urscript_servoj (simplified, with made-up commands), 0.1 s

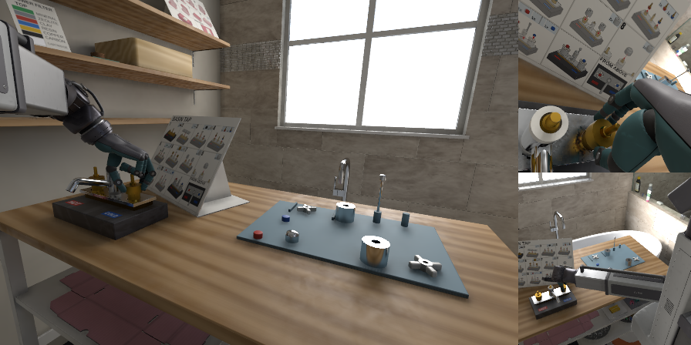R joints -51 85 133 -37 -78 83, 541 442 94, 1 0 -100, 89 -45 1, 27, tips 7 26 121, 26 67 122, 7 70 123, -8 29 64, -17 31 56. Torso joints 705. Base. Camera 201 -141 273, 83 52 -22, 54 -84 3
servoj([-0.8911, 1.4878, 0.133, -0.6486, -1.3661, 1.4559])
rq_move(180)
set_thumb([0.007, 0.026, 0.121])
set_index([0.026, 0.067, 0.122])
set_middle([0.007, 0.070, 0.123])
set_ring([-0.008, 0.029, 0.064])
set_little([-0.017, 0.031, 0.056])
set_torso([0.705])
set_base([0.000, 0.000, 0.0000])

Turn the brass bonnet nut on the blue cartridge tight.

servoj([-0.8891, 1.4896, 0.133, -0.6459, -1.3753, 1.4553])
rq_move(220)
set_thumb([0.014, 0.041, 0.117])
set_index([0.023, 0.060, 0.120])
set_middle([0.006, 0.062, 0.120])
set_ring([-0.008, 0.029, 0.063])
set_little([-0.016, 0.031, 0.057])
